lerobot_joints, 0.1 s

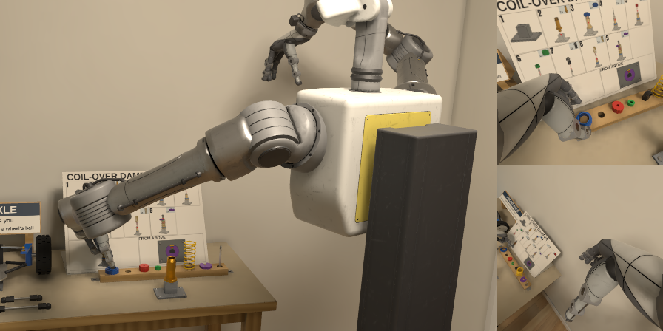R joints 94 74 -47 110 -94 98 -122, 525 -203 584, 0 0 -100, 100 0 0, 104, tips 9 -10 133, 25 112 135, 7 113 135, -11 113 131. L joints 44 43 -53 74 85 -39 8, 726 211 61, -17 -41 -90, -93 38 0, 34, tips 13 -16 134, 17 -86 135, 7 -47 81, -11 -43 71. Torso joints 830. Base. Camera -839 1092 734, 74 -64 -21, -65 -76 6
{"right_j1.pos": 93.8, "right_j2.pos": 73.5, "right_j3.pos": -47.2, "right_j4.pos": 110.5, "right_j5.pos": -93.7, "right_j6.pos": 98.2, "right_j7.pos": -122.2, "right_grip.pos": 100, "right_thumb_x.pos": 8.8, "right_thumb_y.pos": -10.0, "right_thumb_z.pos": 133.1, "right_index_x.pos": 24.9, "right_index_y.pos": 112.3, "right_index_z.pos": 134.9, "right_middle_x.pos": 6.5, "right_middle_y.pos": 112.7, "right_middle_z.pos": 135.3, "right_ring_x.pos": -11.4, "right_ring_y.pos": 113.1, "right_ring_z.pos": 131.3, "left_j1.pos": 44.4, "left_j2.pos": 43.3, "left_j3.pos": -52.8, "left_j4.pos": 73.9, "left_j5.pos": 84.6, "left_j6.pos": -39.1, "left_j7.pos": 7.7, "left_grip.pos": 33, "left_thumb_x.pos": 13.0, "left_thumb_y.pos": -16.3, "left_thumb_z.pos": 134.1, "left_index_x.pos": 16.5, "left_index_y.pos": -85.6, "left_index_z.pos": 135.3, "left_middle_x.pos": 6.7, "left_middle_y.pos": -47.0, "left_middle_z.pos": 80.6, "left_ring_x.pos": -10.6, "left_ring_y.pos": -43.4, "left_ring_z.pos": 71.4, "t1.pos": 830.1, "forward.pos": 0.0, "left.pos": 0.0, "turn_left.pos": 0.0}

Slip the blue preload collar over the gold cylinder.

{"right_j1.pos": 93.8, "right_j2.pos": 73.5, "right_j3.pos": -47.2, "right_j4.pos": 110.5, "right_j5.pos": -93.7, "right_j6.pos": 98.2, "right_j7.pos": -122.3, "right_grip.pos": 100, "right_thumb_x.pos": 8.8, "right_thumb_y.pos": -9.9, "right_thumb_z.pos": 133.1, "right_index_x.pos": 24.9, "right_index_y.pos": 112.2, "right_index_z.pos": 134.9, "right_middle_x.pos": 6.5, "right_middle_y.pos": 112.7, "right_middle_z.pos": 135.4, "right_ring_x.pos": -11.4, "right_ring_y.pos": 113.0, "right_ring_z.pos": 131.4, "left_j1.pos": 43.7, "left_j2.pos": 42.0, "left_j3.pos": -52.6, "left_j4.pos": 71.8, "left_j5.pos": 85.0, "left_j6.pos": -38.0, "left_j7.pos": 5.3, "left_grip.pos": 27, "left_thumb_x.pos": 13.0, "left_thumb_y.pos": -20.3, "left_thumb_z.pos": 134.1, "left_index_x.pos": 16.5, "left_index_y.pos": -81.6, "left_index_z.pos": 135.3, "left_middle_x.pos": 6.6, "left_middle_y.pos": -47.0, "left_middle_z.pos": 79.6, "left_ring_x.pos": -10.6, "left_ring_y.pos": -43.4, "left_ring_z.pos": 70.8, "t1.pos": 830.1, "forward.pos": 0.2, "left.pos": 0.0, "turn_left.pos": 0.0}
